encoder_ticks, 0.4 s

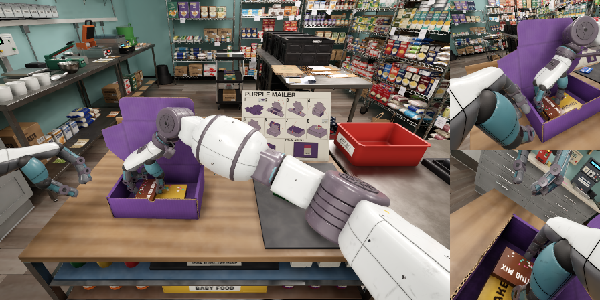R joints 99 6 -70 71 86 -68 -32, 759 251 44, 0 1 -100, 1 100 1, 36, tips 22 17 153, 22 91 155, 9 56 81. L joints 86 86 -62 111 109 -36 10, 669 383 141, 5 -52 -85, -97 19 -17, 25, tips 21 -35 153, 29 -81 154, 6 -81 155. Torso joints 437. Base. Head 0 31. Camera 226 0 514, 85 0 -52, 0 -100 0
3173,2117,1255,2859,3024,1278,1688,36,22,17,153,22,91,155,9,56,81,3025,3030,1344,3313,3288,1638,2157,25,21,-35,153,29,-81,154,6,-81,155,437,0,0,2048,2048,2405

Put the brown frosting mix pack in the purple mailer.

3200,2130,1277,2889,3033,1243,1718,36,21,17,153,22,92,155,9,55,81,3025,3030,1344,3314,3287,1638,2158,25,21,-36,153,29,-81,154,6,-81,155,437,0,0,2048,2048,2406
